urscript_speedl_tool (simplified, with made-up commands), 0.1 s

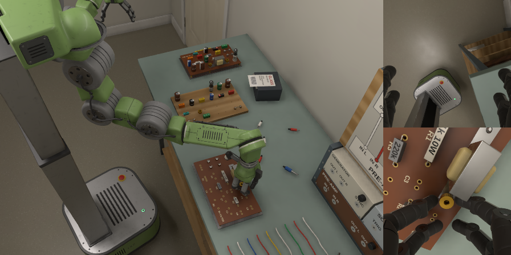R 189 1079 606, 6 100 -5, 65 0 76, 21, tips 19 -19 146, 18 18 146, -18 14 145, -18 -14 145. L -367 934 1464, 0 100 0, 100 0 -2, 126, tips 18 74 147, 18 -74 147, -18 -74 147, -18 74 147. Base. Camera 1124, -1 77 63, 100 1 0

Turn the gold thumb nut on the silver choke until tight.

right: speedl(in_tool([0.000, 0.000, 0.000, 0.00, 0.00, 0.00]), a=5)
right: rq_move(212)
right: set_thumb([0.000, -0.003, 0.011])
right: set_index([0.000, 0.000, 0.000])
right: set_middle([0.000, 0.000, 0.000])
right: set_ring([0.000, 0.000, 0.000])
left: speedl(in_tool([0.000, 0.000, 0.000, 0.00, 0.00, 0.00]), a=5)
left: rq_move(0)
left: set_thumb([0.000, 0.000, 0.000])
left: set_index([0.000, 0.000, 0.000])
left: set_middle([0.000, 0.000, 0.000])
left: set_ring([0.000, 0.000, 0.000])
set_base([0.000, 0.000, 0.00])
